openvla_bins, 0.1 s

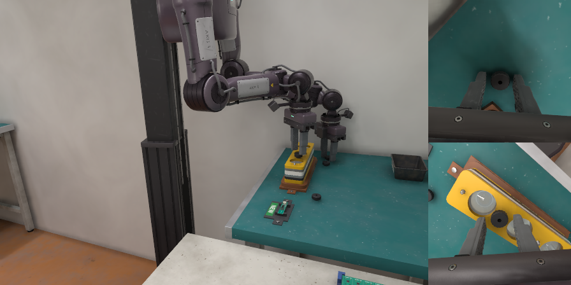R 266 19 1006, 5 95 31, -30 -28 91, 36. L 418 49 1171, 5 95 31, 36 27 -89, 36. Base. Camera 446, -5 -95 -31

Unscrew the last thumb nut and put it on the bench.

128 131 129 128 128 128 84 127 116 124 129 145 133 84 128 128 128
